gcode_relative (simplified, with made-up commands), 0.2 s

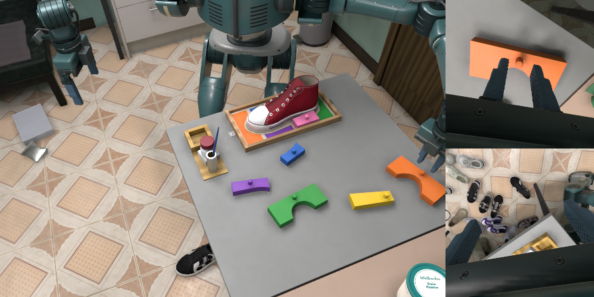R 449 -351 981, 0 0 -100, -100 -7 0, 110. L 431 561 796, -1 0 -100, 67 74 0, 30. Base. Camera 1136 192 1647, -61 -17 -77, -19 98 -6

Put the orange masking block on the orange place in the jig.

T2 G91 G1 X1.6 Y-0.7 Z-8.7 A0.0 B-0.5 C-0.2 S29.9
